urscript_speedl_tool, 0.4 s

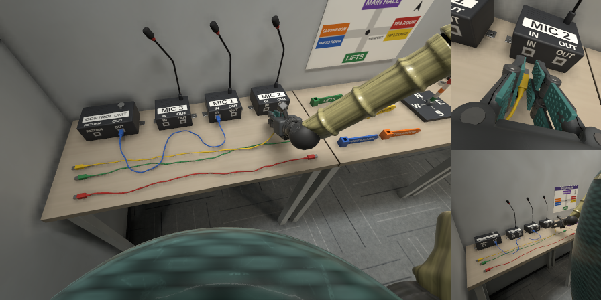R 190 574 603, -18 50 85, 98 0 20, 14. Base. Camera 633, 0 79 61, 100 0 0

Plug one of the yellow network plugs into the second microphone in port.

speedl(in_tool([0.024, -0.002, 0.037, 0.00, -0.09, 0.00]), a=5)
rq_move(255)
set_base([0.000, 0.000, 0.000])
